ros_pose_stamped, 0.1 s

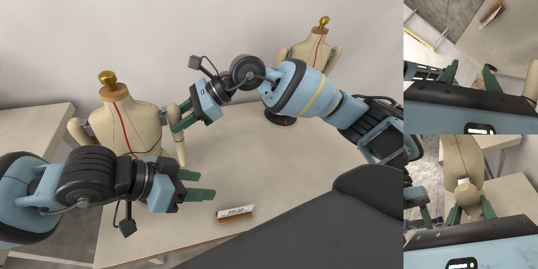R 505 -81 305, 17 79 -59, 98 -20 1, 41. L 337 -87 260, -12 -81 -57, 92 13 -38, 56. Base. Head -22 48. Camera 190 -29 602, 62 -25 -74, -37 -93 0
right_pose: {position: {x: 0.5054, y: -0.0809, z: 0.3055}, orientation: {x: -0.687, y: -0.567, z: -0.356, w: 0.283}}
right_gripper: {position: 0.0406}
left_pose: {position: {x: 0.3367, y: -0.0873, z: 0.2601}, orientation: {x: 0.512, y: 0.723, z: -0.413, w: 0.211}}
left_gripper: {position: 0.0563}
base: {forward: 0.0000, left: 0.0000, turn_left: 0.000}
head: {pan: -0.380, tilt: 0.838}

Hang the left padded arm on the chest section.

right_pose: {position: {x: 0.5054, y: -0.0809, z: 0.3005}, orientation: {x: -0.687, y: -0.567, z: -0.356, w: 0.283}}
right_gripper: {position: 0.0306}
base: {forward: 0.0000, left: -0.0001, turn_left: 0.000}
head: {pan: -0.378, tilt: 0.839}
